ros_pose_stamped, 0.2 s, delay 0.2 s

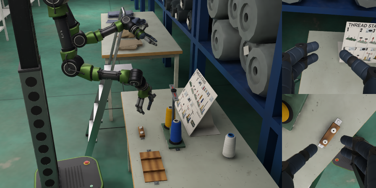R 491 -339 917, 0 0 -100, -86 -51 0, 39, tips 0 -29 145, 12 28 146, -12 28 146. L 696 114 1164, 80 -18 -57, -22 -98 1, 36, tips 0 27 146, 12 -26 146, -12 -26 147. Base. Camera 44 -1885 1802, 24 87 -44, 96 -27 -2
right_pose: {position: {x: 0.4911, y: -0.3392, z: 0.9170}, orientation: {x: 0.868, y: -0.496, z: 0.001, w: 0.001}}
right_gripper: {position: 0.0394}
right_thumb: {thumb_x: 0.0000, thumb_y: -0.0289, thumb_z: 0.1452}
right_index: {index_x: 0.0115, index_y: 0.0278, index_z: 0.1464}
right_middle: {middle_x: -0.0115, middle_y: 0.0275, middle_z: 0.1461}
left_pose: {position: {x: 0.6958, y: 0.1139, z: 1.1638}, orientation: {x: 0.881, y: -0.097, z: 0.460, w: 0.053}}
left_gripper: {position: 0.0355}
left_thumb: {thumb_x: 0.0000, thumb_y: 0.0269, thumb_z: 0.1455}
left_index: {index_x: 0.0115, index_y: -0.0255, index_z: 0.1463}
left_middle: {middle_x: -0.0115, middle_y: -0.0260, middle_z: 0.1467}
base: {forward: 0.0000, left: 0.0000, turn_left: 0.000}

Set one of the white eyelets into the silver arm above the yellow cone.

right_pose: {position: {x: 0.4712, y: -0.3328, z: 0.8156}, orientation: {x: 0.868, y: -0.496, z: 0.002, w: 0.001}}
right_thumb: {thumb_x: 0.0000, thumb_y: -0.0282, thumb_z: 0.1451}
right_index: {index_x: 0.0115, index_y: 0.0280, index_z: 0.1463}
right_middle: {middle_x: -0.0115, middle_y: 0.0270, middle_z: 0.1460}
left_pose: {position: {x: 0.6961, y: 0.1136, z: 1.1637}, orientation: {x: 0.881, y: -0.096, z: 0.461, w: 0.054}}
left_gripper: {position: 0.0358}
left_index: {index_x: 0.0115, index_y: -0.0257, index_z: 0.1463}
left_middle: {middle_x: -0.0115, middle_y: -0.0261, middle_z: 0.1466}
base: {forward: 0.0001, left: 0.0000, turn_left: 0.000}
